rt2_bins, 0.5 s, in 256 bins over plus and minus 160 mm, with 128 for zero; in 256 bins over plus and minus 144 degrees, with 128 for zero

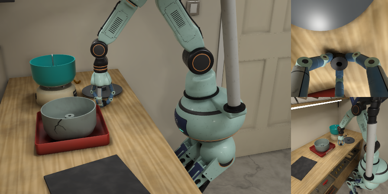R 392 -63 14, 0 0 -100, -64 77 0, 30, tips 0 -24 146, 20 11 146, -19 11 146. Base. Camera 568 1246 585, -26 -89 -38, -96 28 0

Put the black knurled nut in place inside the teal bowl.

0 129 128 141 128 128 128 230 128 128 128 128 128 128 128 128 128 128 128 128
